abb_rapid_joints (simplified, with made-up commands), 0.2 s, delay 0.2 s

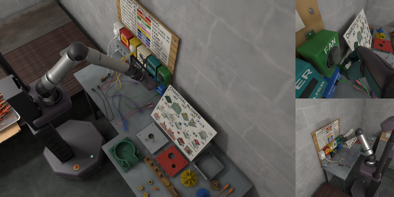R joints 23 44 -2 87 92 -16 -25, 667 -310 208, 60 5 -80, 8 -100 0, 1, tips 17 35 124, 16 57 125, 6 45 62, -10 43 56, -22 42 50. Torso joints 754. Base. Camera 27 -1000 1634, 32 39 -87, 79 -61 1
MoveAbsJ [22.7,44.4,-2.4,87.5,92.0,-15.9,-24.8], v10, fine, tool0;
g_MoveTo 1.2;
Set_thumb [16.6,35.0,124.5];
Set_index [16.2,57.3,125.4];
Set_middle [6.4,45.1,62.3];
Set_ring [-10.0,42.9,55.7];
Set_little [-21.7,41.7,50.4];
Set_torso [753.7];
Set_base [0.0,0.0,0.0];

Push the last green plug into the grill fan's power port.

MoveAbsJ [20.7,46.3,-0.2,83.8,101.3,-26.9,-26.8], v80, fine, tool0;
g_MoveTo 0.0;
Set_thumb [19.3,54.5,117.4];
Set_index [19.5,39.1,117.8];
Set_middle [6.3,45.0,62.1];
Set_ring [-10.2,43.2,55.5];
Set_little [-21.3,41.7,50.4];
Set_base [0.2,0.0,0.0];
